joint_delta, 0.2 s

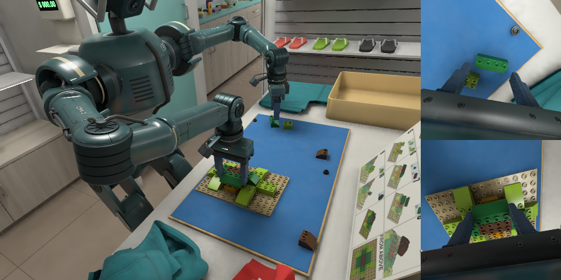R joints 91 28 -99 110 -92 81 -7, 392 -61 64, -1 1 -100, -100 1 1, 62. L joints 99 77 -109 118 -93 80 -113, 372 348 63, 0 0 -100, -44 90 0, 73. Torso joints 343. Base. Camera 668 -559 543, -47 70 -53, 86 51 -9

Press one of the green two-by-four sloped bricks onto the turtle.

R497500498499496497501490 B500500500
